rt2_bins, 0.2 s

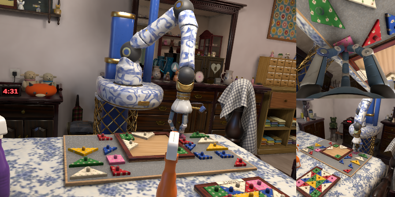R 392 156 38, 1 0 -100, 45 -89 0, 9, tips 0 -12 146, 11 6 146, -11 6 146. Base. Camera 1343 -388 388, -91 36 -20, 35 93 10

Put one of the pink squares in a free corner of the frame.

0 128 128 134 128 128 128 255 128 130 127 125 127 127 131 126 127 128 128 128
